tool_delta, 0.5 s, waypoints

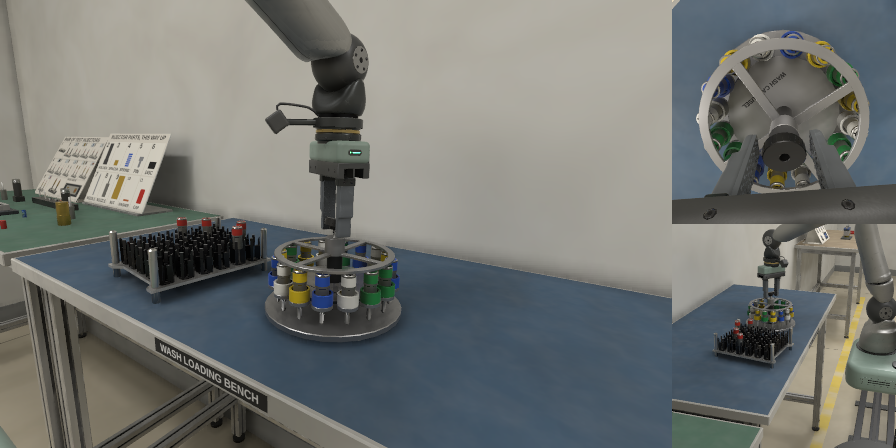R 2 109 508, 0 100 0, -40 0 92, 45. Camera 243, 1 21 98, 100 -3 0

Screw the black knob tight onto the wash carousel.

R500500500500500500455
